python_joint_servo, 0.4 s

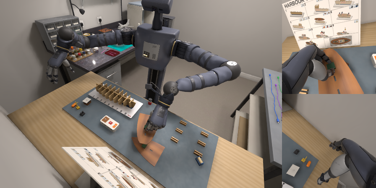R joints 77 51 -51 94 -119 88 -147, 618 -304 234, 0 0 -100, 100 0 0, 96, tips 15 -12 123, 21 106 124, 4 106 125, -13 107 122, -28 104 102. L joints 101 55 -108 106 59 -52 88, 610 218 118, 10 -32 -94, -96 -29 0, 6, tips 15 -31 124, 15 -61 125, 7 -44 64, -9 -41 57, -21 -41 52. Torso joints 619. Base. Camera 963 327 671, -67 -30 -67, -45 89 6
right.servo_j([1.342, 0.891, -0.890, 1.639, -2.077, 1.544, -2.571])
right.gripper.move(0.096)
right.move_thumb(0.015, -0.012, 0.123)
right.move_index(0.021, 0.106, 0.124)
right.move_middle(0.004, 0.106, 0.125)
right.move_ring(-0.013, 0.107, 0.122)
right.move_little(-0.028, 0.104, 0.102)
left.servo_j([1.758, 0.954, -1.885, 1.844, 1.032, -0.907, 1.535])
left.gripper.move(0.006)
left.move_thumb(0.015, -0.031, 0.124)
left.move_index(0.015, -0.061, 0.125)
left.move_middle(0.007, -0.044, 0.064)
left.move_ring(-0.009, -0.041, 0.057)
left.move_little(-0.021, -0.041, 0.052)
torso.move(0.619)
base.move(0.000, 0.000, 0.000)

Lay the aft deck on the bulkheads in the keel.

right.servo_j([1.347, 0.889, -0.889, 1.636, -2.076, 1.548, -2.572])
left.servo_j([1.785, 0.834, -1.872, 1.867, 1.334, -0.724, 1.051])
left.gripper.move(0.000)
left.move_thumb(0.016, -0.045, 0.120)
left.move_index(0.018, -0.047, 0.121)
left.move_middle(0.007, -0.045, 0.062)
left.move_ring(-0.010, -0.042, 0.057)
left.move_little(-0.021, -0.042, 0.051)
torso.move(0.616)
